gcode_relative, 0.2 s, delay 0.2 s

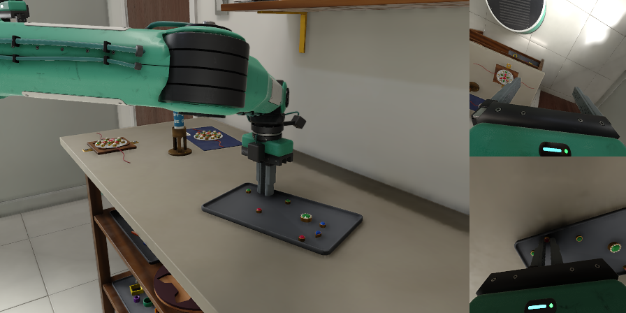R 603 -441 818, -1 0 -100, -5 -100 0, 11. L 427 390 1112, 0 0 -100, 0 100 0, 110. Base. Camera -57 -948 1174, 70 64 -32, 67 -74 0

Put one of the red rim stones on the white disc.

T1 G91 G1 X-0.5 Y0.0 Z7.1 A0.0 B0.0 C0.0 S9.3
